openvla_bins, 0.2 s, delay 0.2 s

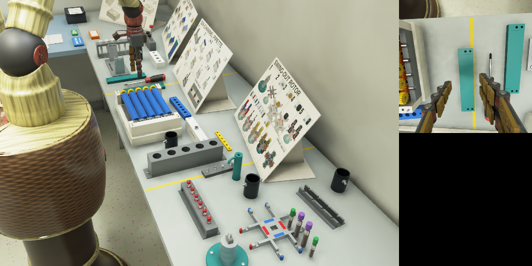R -278 -285 1700, -2 82 58, -38 -54 75, 55. Base. Camera 886, 3 -81 -59

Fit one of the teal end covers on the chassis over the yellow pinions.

128 130 129 129 127 128 106 128 128 128
